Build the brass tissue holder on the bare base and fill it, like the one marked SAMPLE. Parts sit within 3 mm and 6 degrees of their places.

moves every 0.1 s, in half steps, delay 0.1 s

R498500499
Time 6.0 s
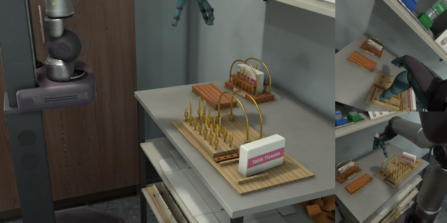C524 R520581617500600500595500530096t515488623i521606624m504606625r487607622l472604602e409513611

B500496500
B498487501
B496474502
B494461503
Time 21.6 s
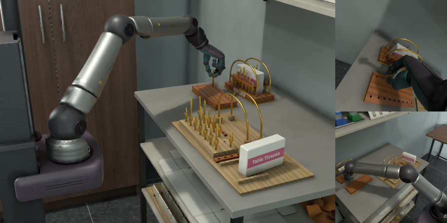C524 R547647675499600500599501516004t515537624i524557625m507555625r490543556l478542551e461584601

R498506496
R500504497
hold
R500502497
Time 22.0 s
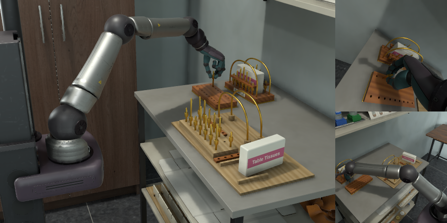C524 R547648674499600500599501516004t515537624i524557625m507555625r490543556l478542551e461584601

hold
hold
Rt501508498i498494498
hold
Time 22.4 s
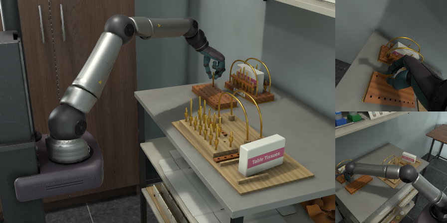C524 R547648674499600500599501516004t515537624i524557625m507555625r490543556l478542551e461584601

hold
R498504499t501508497
R498512499
R498520499t501509497i499493497
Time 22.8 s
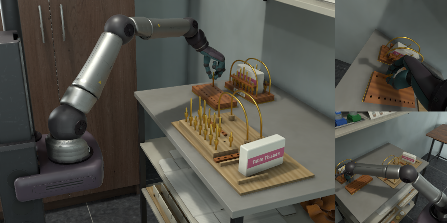C524 R547648674499600500599501516004t515537624i524557625m507555625r490543556l478542551e461584601

R498522499t501507498i499495498
R498516499503500500500t500502500i500498500m500499500
R498510499t500499500i500501500m500501500
Rt500497500i499503500m500503500
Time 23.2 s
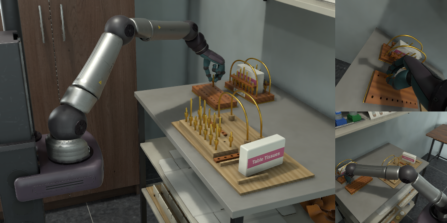C524 R547652674499600500599501516005t515536624i524558625m507555625r490543556l478542551e461584602

Rt500495500i500505500m500506500
Rt500493500i500507500m500510500r500498503l501498503
Rt500496500i500504500r500497504l500499503
Rm500504500r500498506l500499504
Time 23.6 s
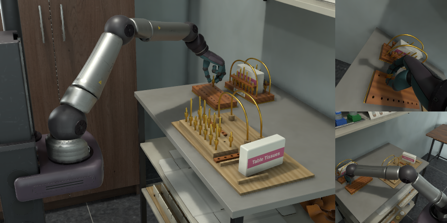C524 R547653674499600501599500516015t515531624i524563626m507561625r490542557l478542552e461584602

Rl500499502
Rm500499500l501498504
Rr500500502
Rr500500502
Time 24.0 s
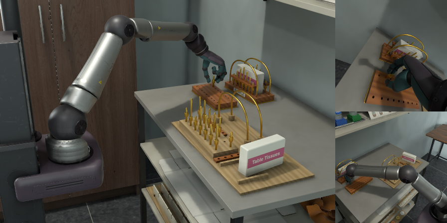C524 R547653674499600501599500516020t515530624i524565625m507565625r490540562l478540556e461584602

Rr500500502l500500502
Rr500500502
R500494497
R498482496
R499464492
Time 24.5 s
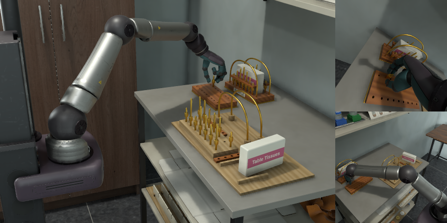C524 R547652674499600501599500516020t515530624i524565625m506565625r490540566l478539559e461584602

R497452472500496500500
R496444446500490500500
R495438412500484500500
R493430388500480500500
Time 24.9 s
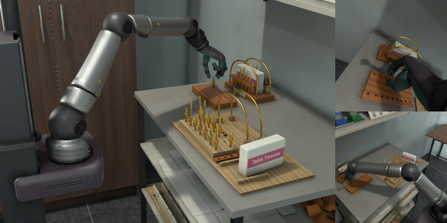C524 R547646670499600501598500519020t515530624i524565625m507565625r490540566l478539559e460581599

R491426371500476500500
R490426366500476500500
R490430360498474499500
R490436360498474499500
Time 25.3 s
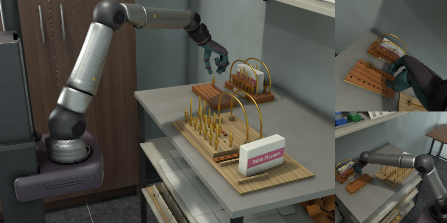C524 R546635651499600501595500531020t515530624i524565625m507565625r490540566l478539559e456569583

R489448355498472499500
R489458352500472500500
R490472347500472500500
R491482346500472500500
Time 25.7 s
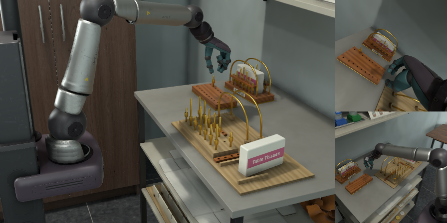C524 R544627629500600501590500544020t515530624i524565625m507565625r490540566l478539559e449561566

R491492346500472500500
R491496346500472500500
R489498345500470500500
R489498345498470499500
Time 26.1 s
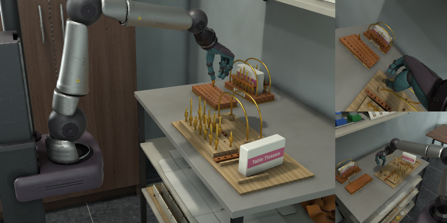C524 R543625605500600501582500557020t515530624i524565625m507565625r490540566l478539559e443557554

R489498345498470499500
R490498347498470499500
R490498347500470500500
R490500353500472500500
